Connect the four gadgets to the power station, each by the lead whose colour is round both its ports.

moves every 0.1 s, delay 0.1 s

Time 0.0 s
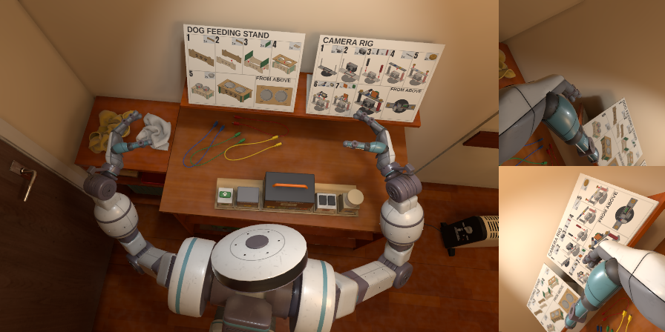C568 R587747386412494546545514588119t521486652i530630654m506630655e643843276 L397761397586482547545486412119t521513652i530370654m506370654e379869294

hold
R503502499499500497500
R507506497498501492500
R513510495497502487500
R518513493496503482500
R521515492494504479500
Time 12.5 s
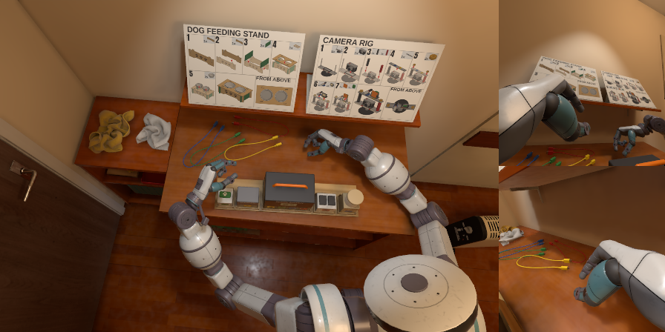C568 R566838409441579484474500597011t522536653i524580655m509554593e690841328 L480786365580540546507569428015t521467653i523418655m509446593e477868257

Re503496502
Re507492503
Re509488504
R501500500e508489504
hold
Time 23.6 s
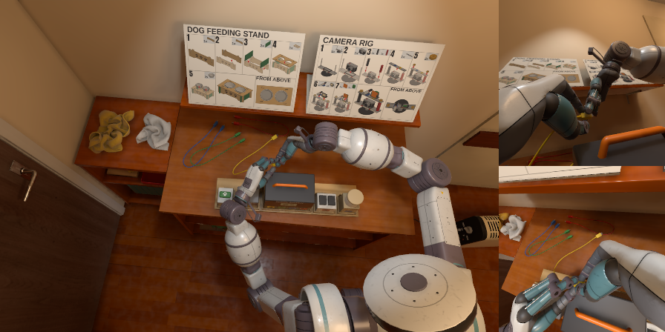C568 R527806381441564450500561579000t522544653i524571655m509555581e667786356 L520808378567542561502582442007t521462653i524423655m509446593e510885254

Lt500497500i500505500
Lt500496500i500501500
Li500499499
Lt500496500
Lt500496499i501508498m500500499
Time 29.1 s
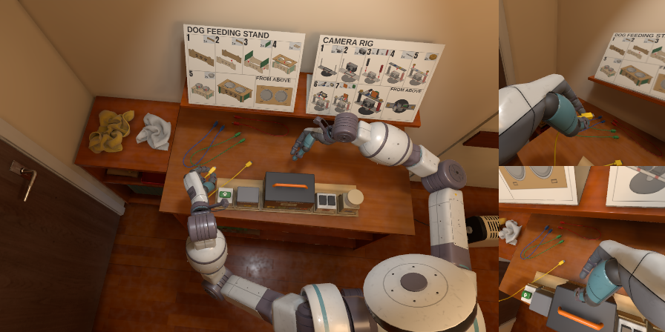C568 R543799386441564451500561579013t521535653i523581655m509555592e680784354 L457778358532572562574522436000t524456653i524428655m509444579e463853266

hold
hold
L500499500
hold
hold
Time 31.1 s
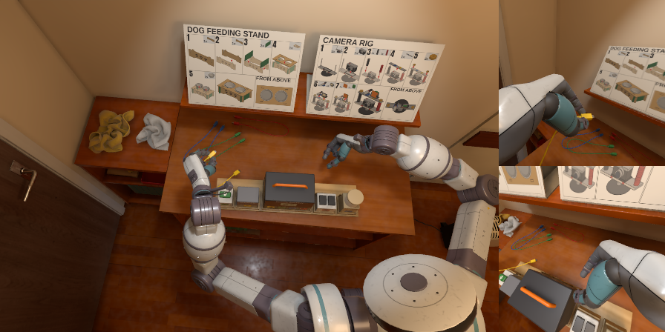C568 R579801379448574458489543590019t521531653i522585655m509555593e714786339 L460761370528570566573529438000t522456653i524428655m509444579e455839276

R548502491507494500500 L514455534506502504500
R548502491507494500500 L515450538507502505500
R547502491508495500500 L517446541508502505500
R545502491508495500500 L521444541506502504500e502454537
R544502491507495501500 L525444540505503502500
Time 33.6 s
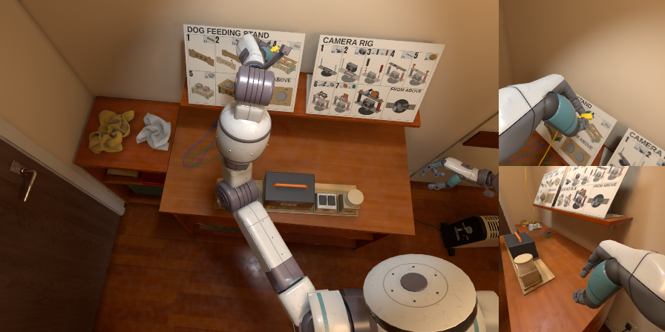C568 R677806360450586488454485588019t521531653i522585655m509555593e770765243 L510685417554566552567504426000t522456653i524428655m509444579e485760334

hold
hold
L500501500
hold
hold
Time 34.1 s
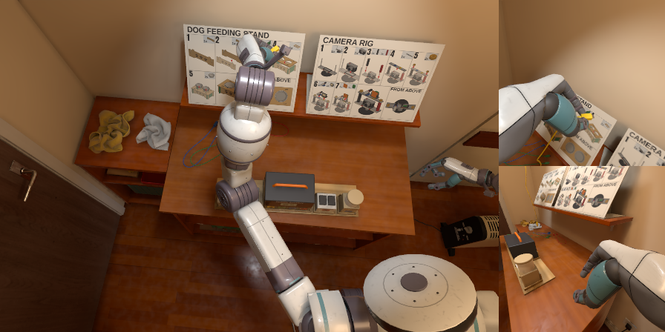C568 R677806360450586488454486588019t521531653i522585655m509555593e770765243 L510685417554566552567504426000t522456653i524428655m509444579e485760334

hold
hold
hold
hold
hold
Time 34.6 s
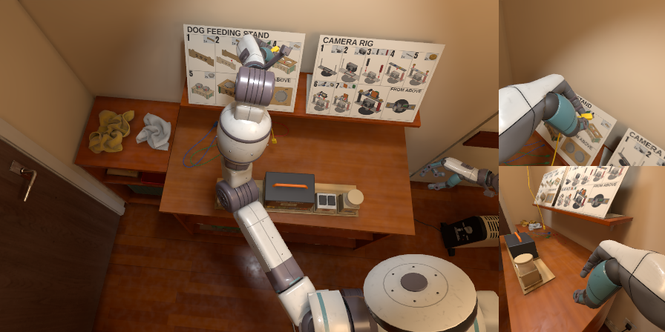C568 R677806360450586488454486588019t521531653i522585655m509555593e770765243 L511685417554566552567504426000t522456653i524428655m509444579e485760334

hold
hold
hold
hold
hold
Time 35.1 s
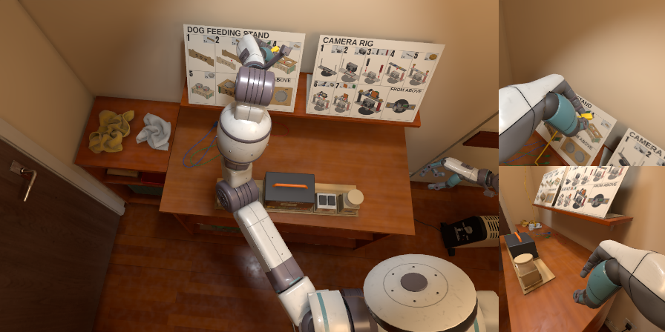C568 R677806360450586488454486588019t521531653i522585655m509555593e770765243 L511685417554566552567504426000t522456653i524428655m509444579e485760334

hold
hold
hold
hold
hold
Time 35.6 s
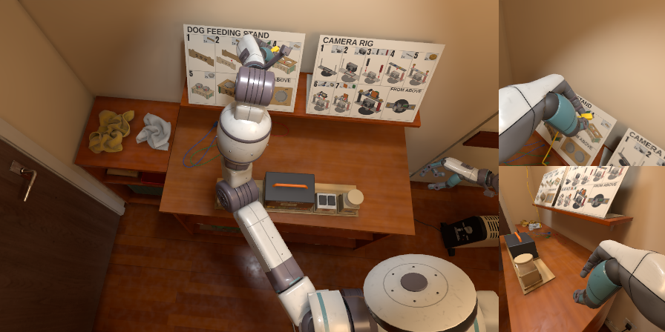C568 R677806360450586488454486588019t521531653i522585655m509555593e770765243 L511685417554566552567504426000t522456653i524428655m509444579e485760334

hold
hold
hold
hold
hold
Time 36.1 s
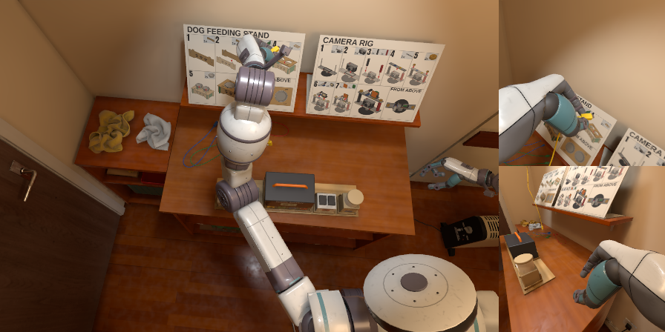C568 R677806360450586488454486588019t521531653i522585655m509555593e770765243 L511685417554566552567504426000t522456653i524428655m509444579e485760334

hold
hold
hold
hold
hold
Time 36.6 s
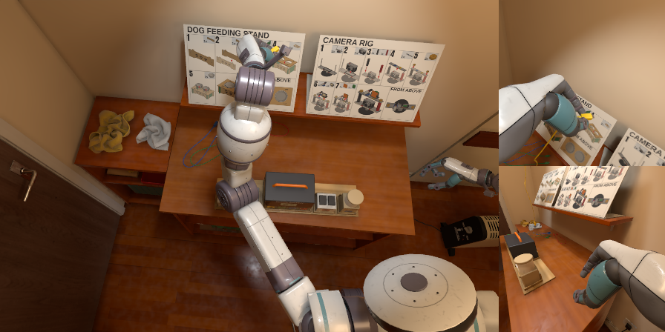C568 R677806360450586488454486588019t521531653i522585655m509555593e770765243 L511685417554566552567504426000t522456653i524428655m509444579e485760335

hold
hold
hold
hold
hold
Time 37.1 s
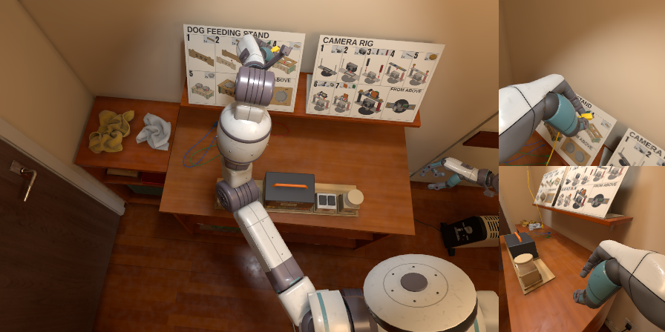C568 R677806360450586488454486588019t521531653i522585655m509555593e770765243 L511685417554566552567504426000t522456653i524428655m509444579e485760335

hold
hold
hold
hold
hold
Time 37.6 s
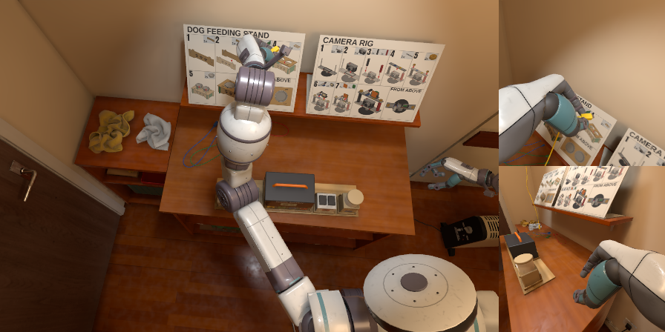C568 R677806360450586488454486588019t521531653i522585655m509555593e770765243 L511685417554566552567504426000t522456653i524428655m509444579e485760335

hold
hold
hold
hold
hold
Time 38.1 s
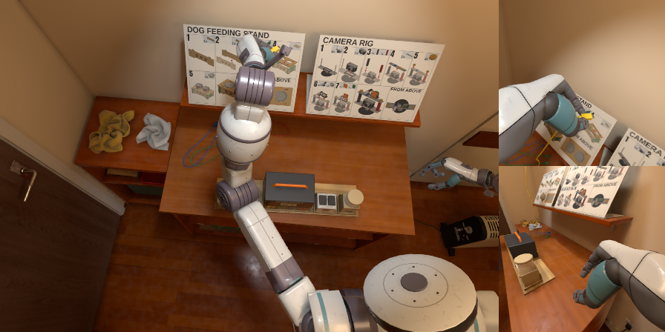C568 R677806360450586488454486588019t521531653i522585655m509555593e770765243 L511685417554566552567504426000t522456653i524428655m509444579e485760334

hold
hold
hold
hold
hold
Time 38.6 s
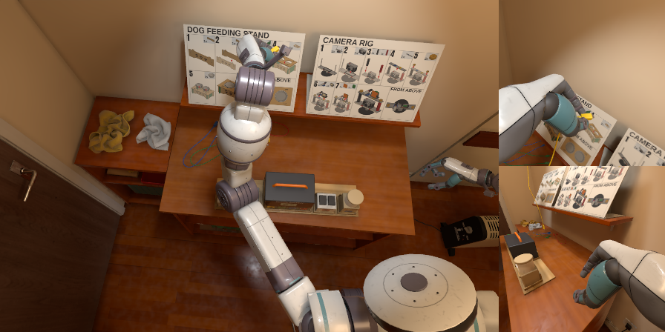C568 R677806360450586488454486588019t521531653i522585655m509555593e770765243 L511685417554566552567504426000t522456653i524428655m509444579e485760335

hold
hold
hold
hold
hold
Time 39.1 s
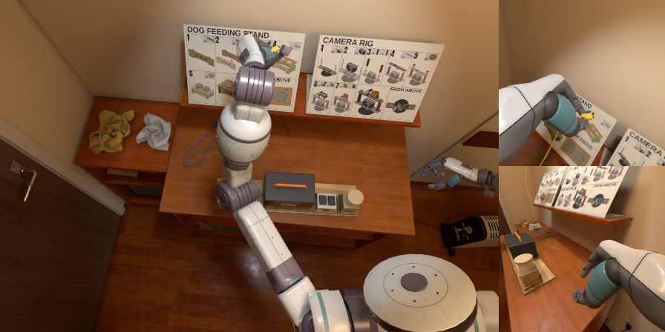C568 R677806360450586488454486588019t521531653i522585655m509555593e770765243 L511685417554566552567504426000t522456653i524428655m509444579e485760335

hold
hold
hold
hold
Lt505476491
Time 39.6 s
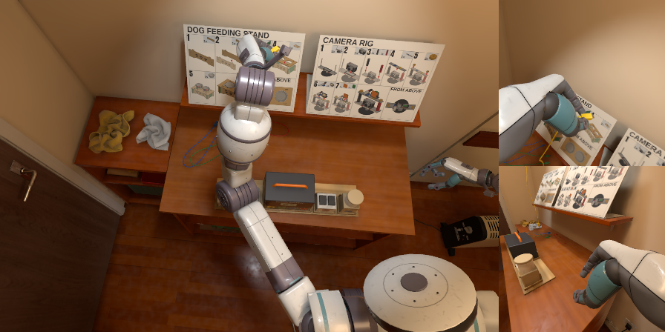C568 R677806360450586488454486588019t521531653i522585655m509555593e770765243 L511685417554566552567504426000t522456653i524428655m509444579e485760334

hold
hold
hold
hold
hold
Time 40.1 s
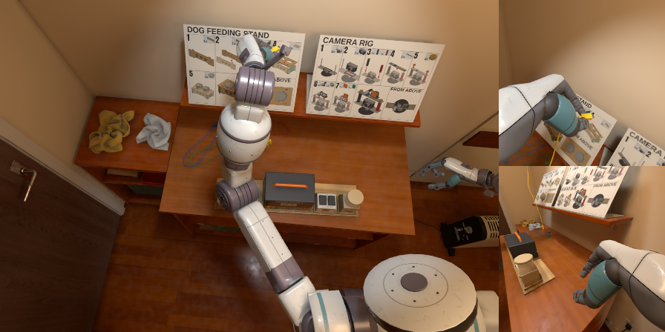C568 R677806360450586488454486588019t521531653i522585655m509555593e770765243 L511685417554566552567504426000t522456653i524428655m509444579e485760335

hold
hold
hold
hold
hold
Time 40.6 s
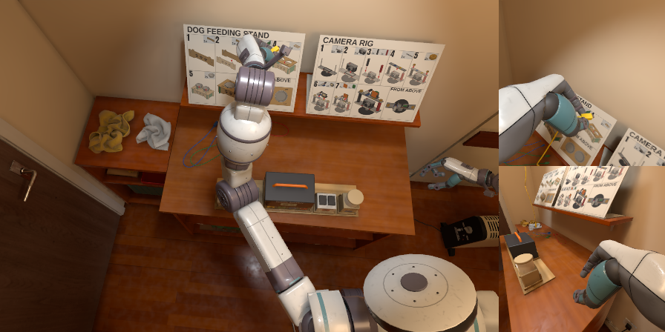C568 R677806360450586488454486588019t521531653i522585655m509555593e770765243 L511685417554566552567504426000t522456653i524428655m509444579e485760334

hold
hold
hold
hold
hold
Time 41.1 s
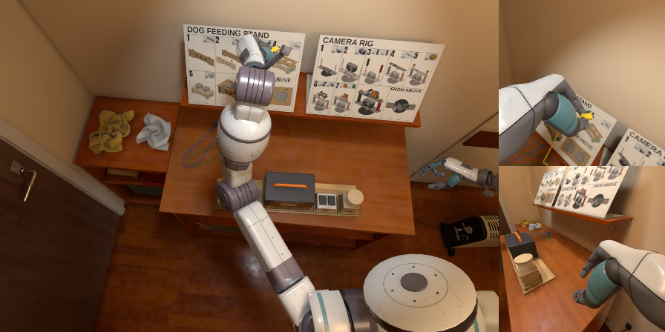C568 R677806360450586488454486588019t521531653i522585655m509555593e770765243 L511685417554566552567504426000t522456653i524428655m509444579e485760334

hold
hold
hold
hold
hold
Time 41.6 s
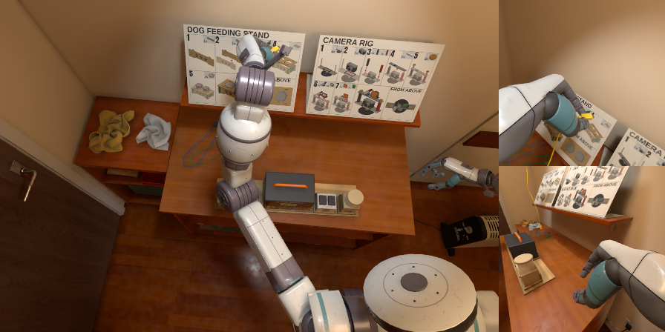C568 R677806360450586488454486588019t521531653i522585655m509555593e770765243 L511685417554566552567504426000t522456653i524428655m509444579e485760335

hold
hold
hold
hold
hold
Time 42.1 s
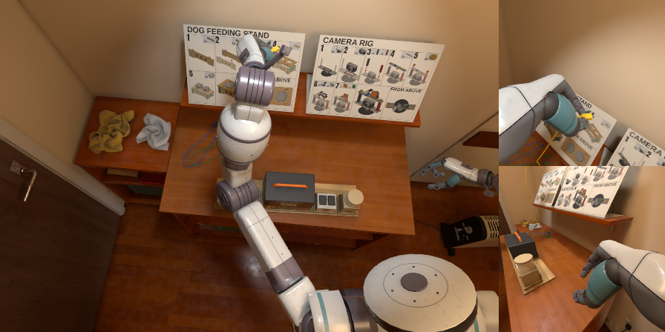C568 R677806360450586488454486588019t521531653i522585655m509555593e770765243 L511685417554566552567504426000t522456653i524428655m509444579e485760334

hold
hold
hold
hold
hold
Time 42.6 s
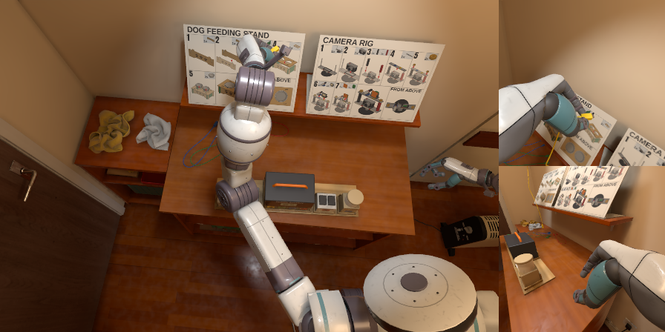C568 R677806360450586488454486588019t521531653i522585655m509555593e770765243 L511685417554566552567504426000t522456653i524428655m509444579e485760334

hold
hold
hold
hold
hold
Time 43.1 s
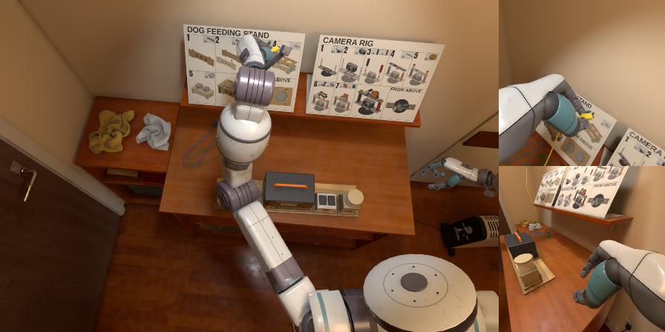C568 R677806360450586488454486588019t521531653i522585655m509555593e770765243 L511685417554566552567504426000t522456653i524428655m509444579e485760335

hold
hold
hold
hold
hold
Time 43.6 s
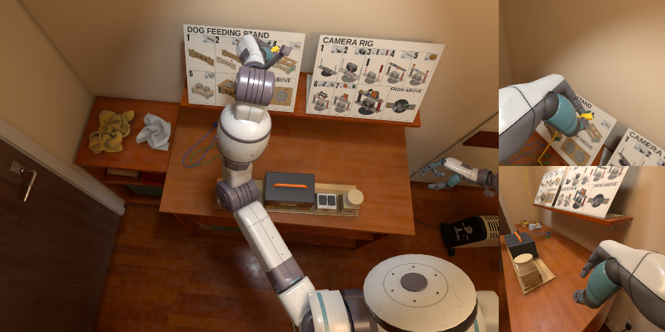C568 R677806360450586488454486588019t521531653i522585655m509555593e770765243 L511685417554566552567504426000t522456653i524428655m509444579e485760334

hold
hold
hold
hold
hold
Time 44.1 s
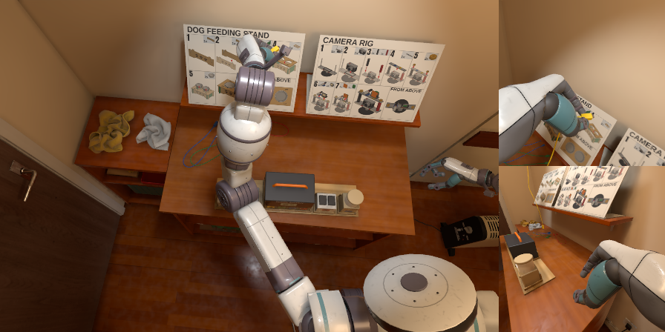C568 R677806360450586488454486588019t521531653i522585655m509555593e770765243 L511685417554566552567504426000t522456653i524428655m509444579e485760334

hold
hold
hold
hold
hold
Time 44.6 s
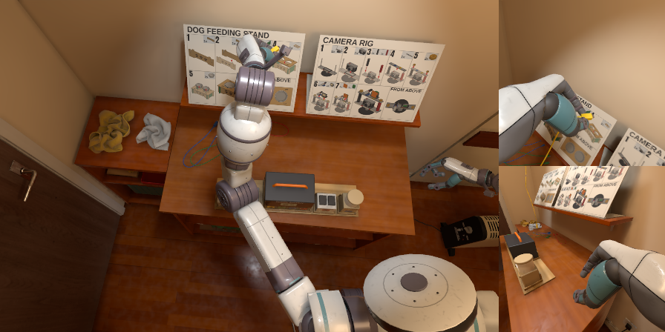C568 R677806360450586488454486588019t521531653i522585655m509555593e770765243 L511685417554566552567504426000t522456653i524428655m509444579e485760335

hold
hold
hold
hold
hold
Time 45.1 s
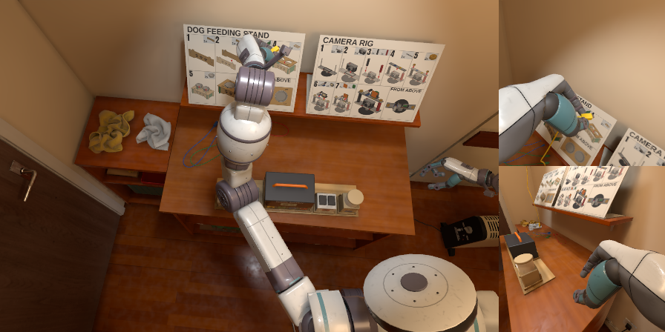C568 R677806360450586488454486588019t521531653i522585655m509555593e770765243 L511685417554566552567504426000t522456653i524428655m509444579e485760334

hold
hold
hold
hold
hold
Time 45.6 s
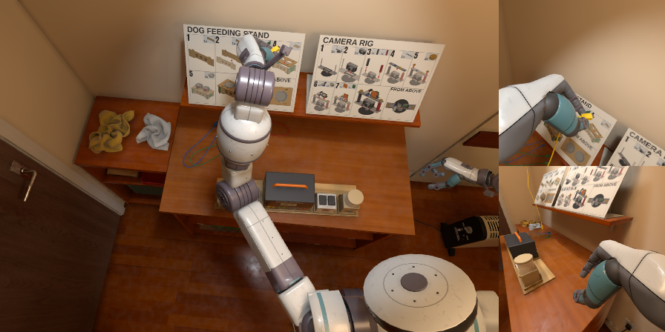C568 R677806360450586488454486588019t521531653i522585655m509555593e770765243 L511685417554566552567504426000t522456653i524428655m509444579e485760335

hold
hold
hold
hold
hold
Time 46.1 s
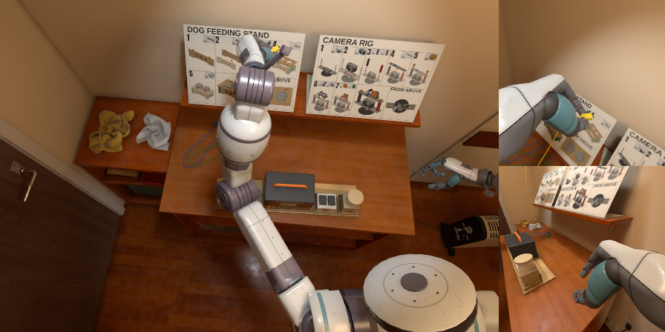C568 R677806360450586488454486588019t521531653i522585655m509555593e770765243 L511685417554566552567504426000t522456653i524428655m509444579e485760334

hold
hold
hold
hold
hold
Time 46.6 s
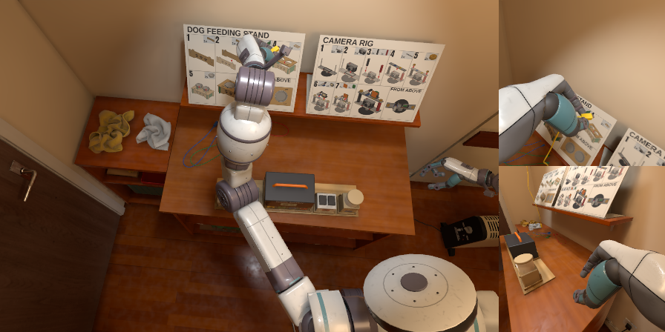C568 R677806360450586488454486588019t521531653i522585655m509555593e770765243 L511685417554566552567504426000t522456653i524428655m509444579e485760334

hold
hold
hold
hold
hold
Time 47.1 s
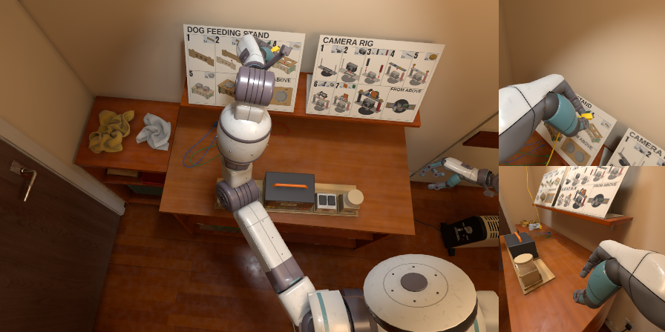C568 R677806360450586488454486588019t521531653i522585655m509555593e770765243 L511685417554566552567504426000t522456653i524428655m509444579e485760335

hold
hold
hold
hold
hold
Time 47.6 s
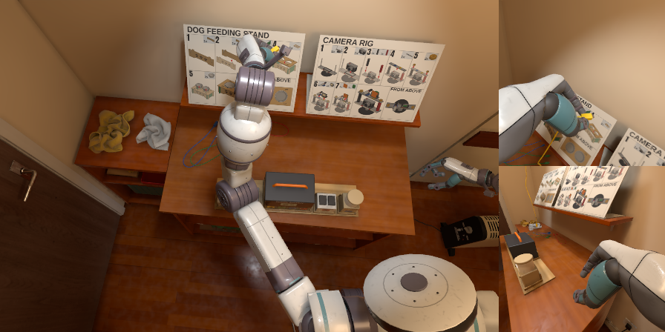C568 R677806360450586488454486588019t521531653i522585655m509555593e770765243 L511685417554566552567504426000t522456653i524428655m509444579e485760334

hold
hold
hold
hold
hold
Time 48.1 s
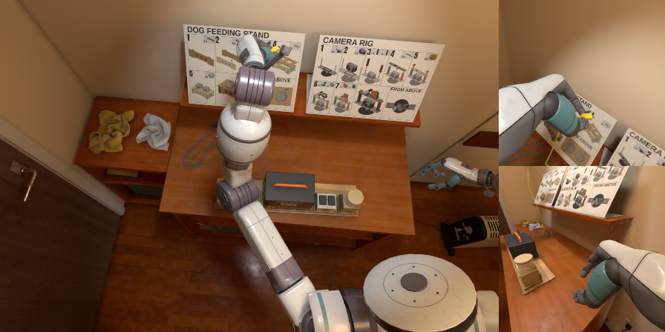C568 R677806360450586488454486588019t521531653i522585655m509555593e770765243 L511685417554566552567504426000t522456653i524428655m509444579e485760334

hold
hold
hold
hold
hold
